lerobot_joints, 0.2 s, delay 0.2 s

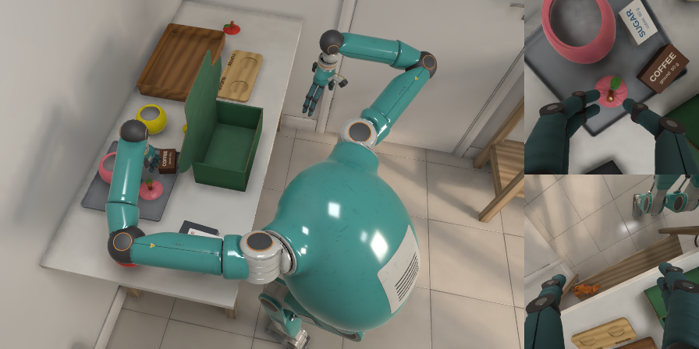R joints 126 126 -69 134 119 -101 -50, 309 -379 957, 1 0 -100, 0 100 0, 126, tips 0 -75 146, 12 74 147, -12 74 147. L joints 106 62 -53 93 -96 99 -50, 593 186 883, 15 -3 -99, -23 -97 0, 31, tips 0 25 145, 12 -24 147, -12 -24 147. Torso joints 332. Base. Camera -128 566 1968, 32 -46 -82, -79 -61 3
{"right_j1.pos": 125.7, "right_j2.pos": 125.7, "right_j3.pos": -69.1, "right_j4.pos": 133.6, "right_j5.pos": 119.4, "right_j6.pos": -100.8, "right_j7.pos": -50.1, "right_grip.pos": 100, "right_thumb_x.pos": 0.0, "right_thumb_y.pos": -74.9, "right_thumb_z.pos": 145.6, "right_index_x.pos": 11.5, "right_index_y.pos": 73.6, "right_index_z.pos": 146.7, "right_middle_x.pos": -11.5, "right_middle_y.pos": 73.6, "right_middle_z.pos": 146.7, "left_j1.pos": 105.9, "left_j2.pos": 62.1, "left_j3.pos": -52.6, "left_j4.pos": 93.1, "left_j5.pos": -95.8, "left_j6.pos": 99.1, "left_j7.pos": -49.9, "left_grip.pos": 25, "left_thumb_x.pos": 0.0, "left_thumb_y.pos": 24.5, "left_thumb_z.pos": 145.2, "left_index_x.pos": 11.5, "left_index_y.pos": -24.0, "left_index_z.pos": 146.5, "left_middle_x.pos": -11.5, "left_middle_y.pos": -24.0, "left_middle_z.pos": 146.5, "t1.pos": 331.8, "forward.pos": 0.0, "left.pos": 0.0, "turn_left.pos": 0.0}

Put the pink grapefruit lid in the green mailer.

{"right_j1.pos": 125.7, "right_j2.pos": 125.7, "right_j3.pos": -69.1, "right_j4.pos": 133.6, "right_j5.pos": 119.4, "right_j6.pos": -100.9, "right_j7.pos": -50.1, "right_grip.pos": 100, "right_thumb_x.pos": 0.0, "right_thumb_y.pos": -74.9, "right_thumb_z.pos": 145.6, "right_index_x.pos": 11.5, "right_index_y.pos": 73.6, "right_index_z.pos": 146.8, "right_middle_x.pos": -11.5, "right_middle_y.pos": 73.6, "right_middle_z.pos": 146.8, "left_j1.pos": 100.8, "left_j2.pos": 62.0, "left_j3.pos": -54.0, "left_j4.pos": 95.1, "left_j5.pos": -98.9, "left_j6.pos": 94.2, "left_j7.pos": -49.8, "left_grip.pos": 25, "left_thumb_x.pos": 0.0, "left_thumb_y.pos": 25.2, "left_thumb_z.pos": 145.5, "left_index_x.pos": 11.5, "left_index_y.pos": -24.1, "left_index_z.pos": 146.9, "left_middle_x.pos": -11.5, "left_middle_y.pos": -24.1, "left_middle_z.pos": 146.9, "t1.pos": 331.8, "forward.pos": 0.1, "left.pos": 0.0, "turn_left.pos": 0.0}
